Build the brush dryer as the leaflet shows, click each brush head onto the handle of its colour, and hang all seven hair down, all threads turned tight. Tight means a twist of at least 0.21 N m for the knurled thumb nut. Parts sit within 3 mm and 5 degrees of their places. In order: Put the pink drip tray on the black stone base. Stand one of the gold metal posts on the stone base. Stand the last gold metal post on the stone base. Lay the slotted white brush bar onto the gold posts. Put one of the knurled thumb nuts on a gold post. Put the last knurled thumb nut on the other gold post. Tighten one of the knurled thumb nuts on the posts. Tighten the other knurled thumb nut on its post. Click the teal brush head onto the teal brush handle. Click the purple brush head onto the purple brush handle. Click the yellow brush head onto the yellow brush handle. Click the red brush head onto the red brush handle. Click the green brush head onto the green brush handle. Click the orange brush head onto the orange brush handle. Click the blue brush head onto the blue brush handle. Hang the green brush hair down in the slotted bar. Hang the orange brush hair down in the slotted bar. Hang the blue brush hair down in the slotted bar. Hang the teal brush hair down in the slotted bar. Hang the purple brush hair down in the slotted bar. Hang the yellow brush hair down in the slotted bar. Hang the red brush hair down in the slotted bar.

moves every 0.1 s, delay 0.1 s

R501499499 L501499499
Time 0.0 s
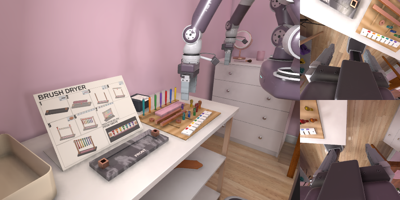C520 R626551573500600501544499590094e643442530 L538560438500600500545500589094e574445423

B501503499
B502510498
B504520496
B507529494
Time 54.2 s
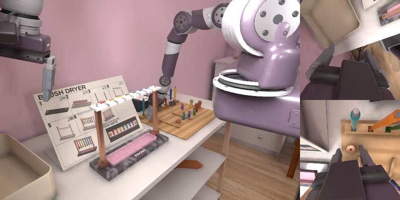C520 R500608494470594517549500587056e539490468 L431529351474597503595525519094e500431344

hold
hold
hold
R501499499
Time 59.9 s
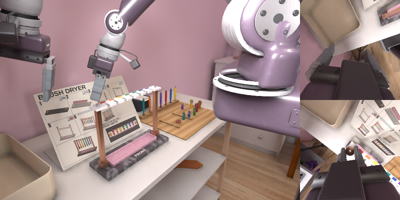C520 R456547397465594495486500599028e533453408 L431529351474597503595525519094e501431345

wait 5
R502499501
hold
R502498501
hold
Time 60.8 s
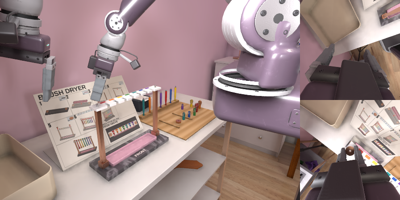C520 R456547397465594495486500599028e533453408 L431529351474597503595525519094e501431345

hold
R502504500
R502508499
R502507499
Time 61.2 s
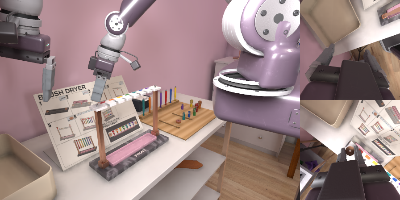C520 R456548397465594495486500599028e533453408 L431529351474597503595525519094e501431345

R502504500
R502504500
R502504500
hold
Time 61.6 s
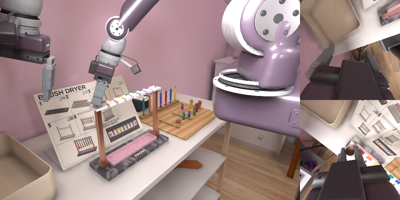C520 R456551397465594495486500599028e532455408 L431529351474597503595525519094e501431345

hold
hold
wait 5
R501498500500500501514
hold
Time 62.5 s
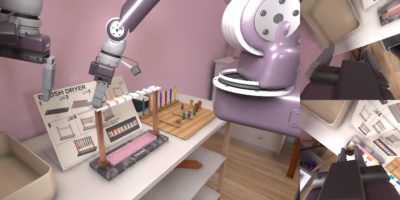C520 R456551397465594495486500599028e532455408 L431529351474597503595525519094e501431345

R502498500500500500500
hold
R503493501
R505483501
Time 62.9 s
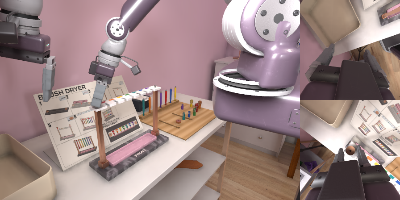C520 R457551397465594495486500599042e532454408 L431529351474597503595525519094e501431345

R517483503500500499500
R538494506501499498500
R553505510501499497500
R559512513501499496500
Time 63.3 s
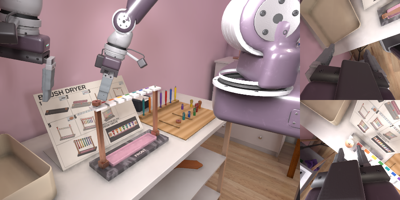C520 R464546398466594496486499599042e537447409 L431529351474597503595525519094e501431345

R559517518501498495500
R557520523502498494500
R553523528502498494500
R551525532501498494500
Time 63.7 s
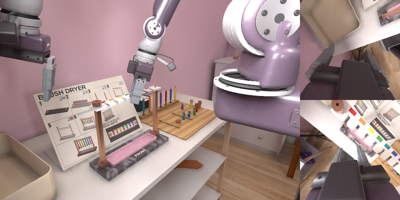C520 R491554407473596497483498598042e544440414 L431529351474597503595525519094e500431345

R548526536501498495500
R546527539502498495500
R545529540502499495500
R542530542501499495500
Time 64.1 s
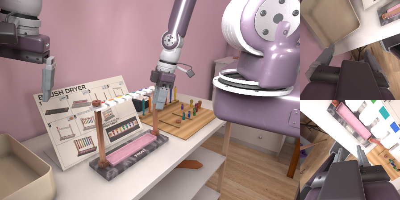C520 R508564420479598497480498598042e549445421 L431529351474597503595525519094e500431344

R537530543501498495500e508523529
R535531545502498495500e504525531 Le501501500
R532532546502498495500
R527531546502499496500
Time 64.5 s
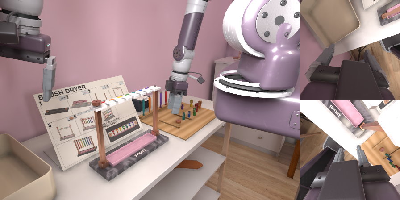C520 R523578439486599498477499597042e555456433 L431529351474597503595525519094e501432344

R525531546502499496500
R520529545502498496500
R514527543502499496500
R509525539502499497500
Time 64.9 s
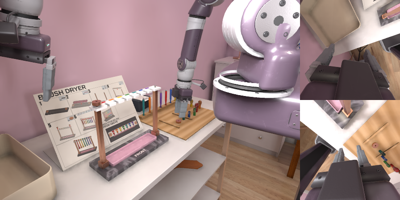C520 R533591459492600499474499597042e556468448 L431529351474597503595525519094e501431344

R507522535502499498500
R505519532501499498500
R503518531501500498500
R503518531502500498500
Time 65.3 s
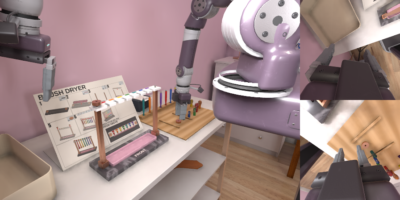C520 R536601475496600499473500596042e554477461 L431529352474597503595525519094e501431344

R502516528502499498500
R501513521
R501509515
R501505510
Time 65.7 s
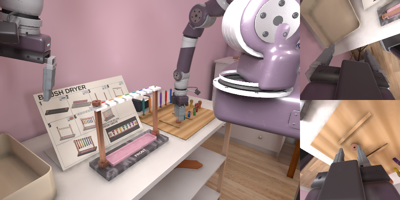C520 R536608486498600500472499596042e554485468 L431529352474597503595525519094e501431344

R501503506
R501501503
hold
hold
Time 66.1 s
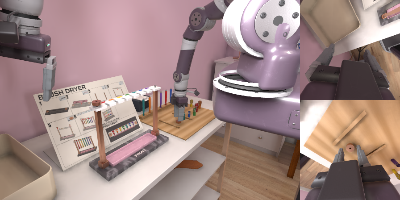C520 R536609489499600501472499596042e555488469 L431529351474597503595525519094e501431344

hold
hold
hold
R500500499
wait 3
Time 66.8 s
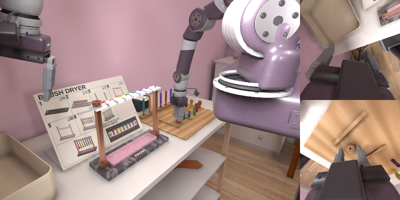C520 R536610489499600501472499596042e555488469 L431529351474597503595525519094e501431344

R501507500500500499500
R501514500
R500514500
R500509500
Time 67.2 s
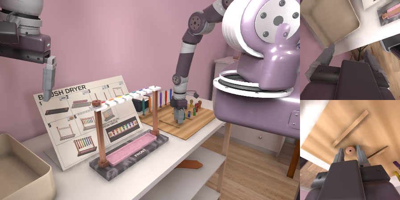C520 R536614489500600501472499596042e554491469 L431529351474597503595525519094e501431344

R501504500
hold
hold
hold
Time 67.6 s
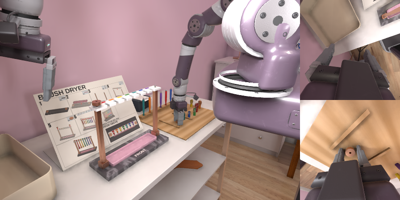C520 R536616489500600501472499596042e554494470 L431529351474597503595525519094e501431344

hold
R501499500500499500460 L503500503502493500460
R501497500500499500460 L505500506504485499460
R500488499500499500472 L508501511506475497460
R499476497500497500500 L510501516508465496487
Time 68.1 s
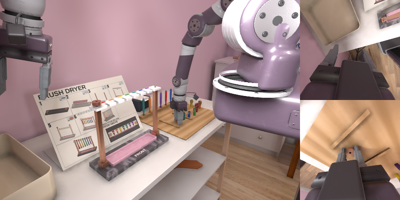C520 R536615489500600501471499596028e554492469 L432529353475597502591523534051e501431346

R493462492500488500500 L512503519510457496500
R488453486499478500500 L514504521510452496500
R485448481499471499500 L514505521510450495500
R482446479499467499500 L514506521510449495500
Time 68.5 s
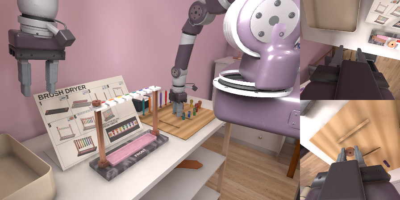C520 R533600486499600501455498589028e553479466 L436531361479598501558511581042e502431349

R480447477499464500500 L514506522509449496500
R480448475499462500500 L514507523509449496500
R479449474499460500500 L514507523508449496500
R477450473499458499500 L514507522507449496500
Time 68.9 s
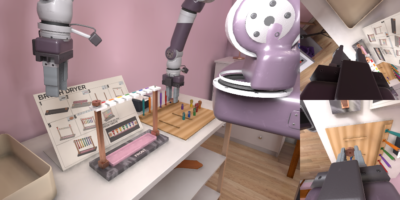C520 R525577476499600502416498554028e553460454 L442534371484599501485497599042e502433354

R476450472499456499500 L514508522507448496500
R475452471499455500500 L514508522506448496500
R475456470498454500500 L514509522505448496500
R476463471499455500500 L514509523504448496500
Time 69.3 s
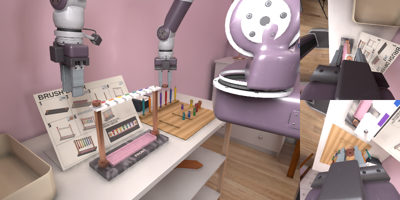C520 R514556464499600501400499493028e555446442 L448538381490600500419492559042e501435360

R479476475499461500500 L514510523504448496500
R484489480499470500500 L514511521503450496500
R491501488499483500500 L513510520502454497500
R498508496499494500500 L511508517501461498500
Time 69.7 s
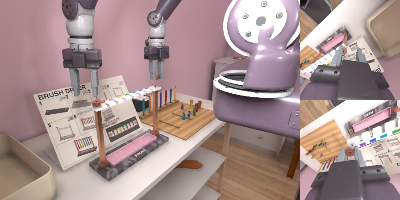C520 R505545453500600500420500439028e554442435 L453542391496600500401496485042e500438366

R501507499 L508505512501473498500
R501503500500500501500 L506503507501483499500
L504502504500490499500
L503501502500493500500
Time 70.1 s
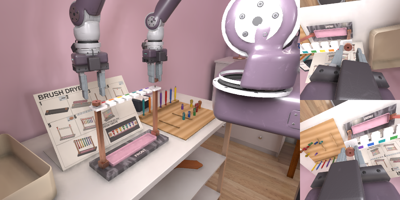C520 R504548452499600500424499435028e552443435 L456545396499600500417499444042e500441370

L502500501500496500500
hold
hold
hold
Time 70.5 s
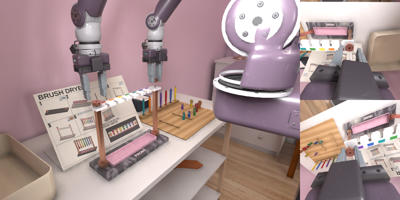C520 R504548452499600500424499435028e552443435 L457546397500600500421500438042e500441370

R502503499
R503507498501500500500
R502507498
R501505499 L501499500
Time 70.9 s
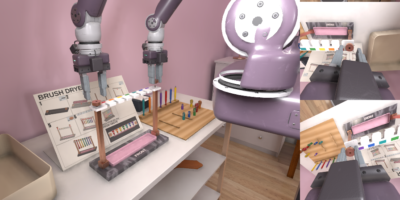C520 R504550452499600500424500435028e552444435 L457546397500600500421500438042e500441370

R501504500
R502504500
hold
hold
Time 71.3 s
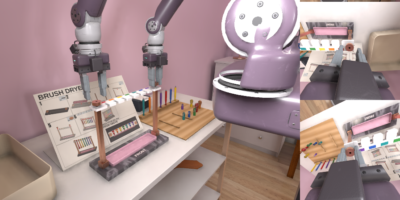C520 R504552452499600500424500435028e551445435 L457546397500600500421500438042e500441370

hold
R501500500500500500513 L502505499501499500500
L502510500
R500499500 L501511500
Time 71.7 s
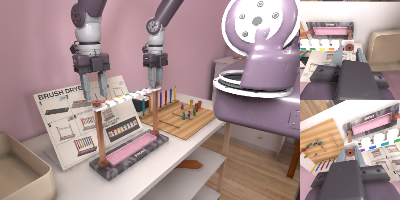C520 R505553452499600500424500435033e551446436 L457547397500600501422500438042e499442370

L502510500
L502509499
L502506500
L501502500
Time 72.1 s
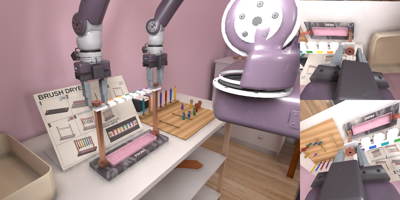C520 R504553452499600500424500435041e551446436 L457552397500600501422500438042e497444371

hold
hold
hold
R501500500500500500460 L501499499500500500460
L501499499500500500460
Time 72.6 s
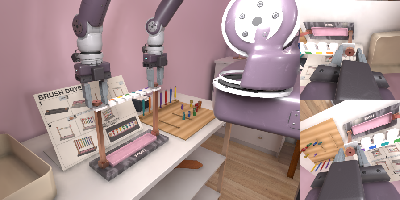C520 R504553452499600500424500435032e551446436 L457553397500600501422500438030e497445372

L501499500500500500469
R501499499
R501499499500512501500 L501499500499513500500
R501499500500535500500 L501500500499536501500
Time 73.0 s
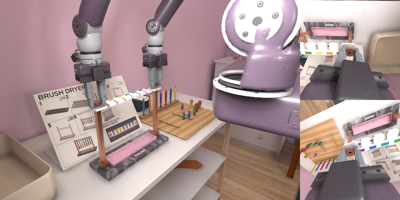C520 R504553452499600501422500437028e550446436 L457553397500600501420500440028e497445372

R501499500499551500500 L501500500500552501500
R501499499499555500500 L501500499500557500500
R501499499499556500500 L501500499500558500500
R501499499499557500500 L501500499500558500500
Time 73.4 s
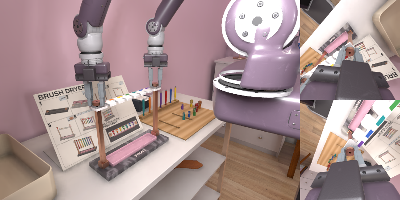C520 R504553452499600501400499506027e551446436 L457553397500600500401500512027e497445372

R501499499499556500500 L501500500500558500500
R501499499499556500500 L501500500500559500500
R501499499499556500500 L501500499500559500500
R501499499499556500500 L501500499500557500500
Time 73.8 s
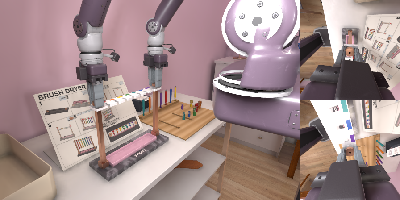C520 R504553452499600501438499578027e550445436 L457553397499600500445500584027e497445372

R501499499499557500500 L502500499500558500500
R501499499499556500500 L502500500500558500500
R501499499499556500500 L501500500500559499500
R501499499499556500500 L501500499500559499500
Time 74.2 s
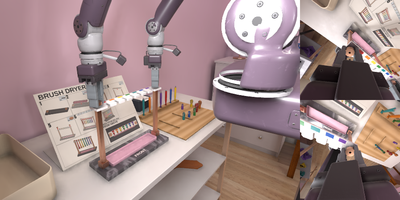C520 R504553452500600501518499598027e550445436 L457553397499600500530500596027e497445372

R501499499499556501500 L501500499500558500500
R501499499499556501500 L502500499500557500500
R501499499499556501500 L502500500500558500500
R500499499499556501500 L501500500500558500500
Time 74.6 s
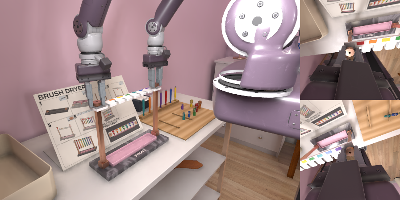C520 R504553452500600501586500552027e550445436 L457553397499600500592501539027e497445372

R500499499499556500500 L501500499500558500500
R500499499499556501500 L501500499500558500500
R501499499500557501500 L501500499500558500500
R501499499500557501500 L501500499500558500500
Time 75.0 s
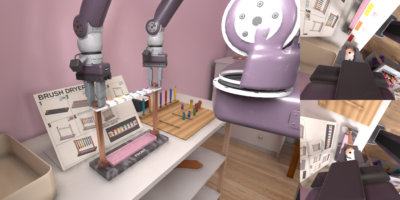C520 R504553452500600500596500470027e550445436 L457553397499600500589501454027e497445372

R501499499499556500500 L501500499500559500500
R500499500499556500500 L501500500499558500500
R500499500500556500500 L501500500499558500500
R501499499500556500500 L501500499500558500500
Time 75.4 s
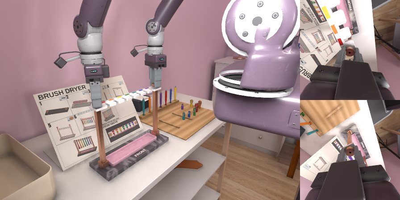C520 R504553452500600500541500409027e550445436 L457553398499600500522500402027e497445372

R501499499500543500500 L501500499500545500500
R501499499500521500500 L501500499500522500500
L501500499500506500500
hold
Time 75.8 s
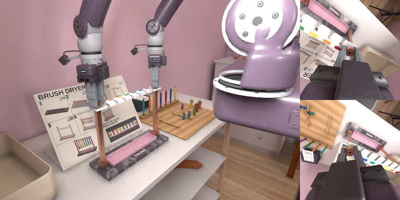C520 R504553452499600500492500400027e550445436 L457553397499600500469500405027e497445372

hold
R501499499500500500512 L501500500500500500511
hold
hold
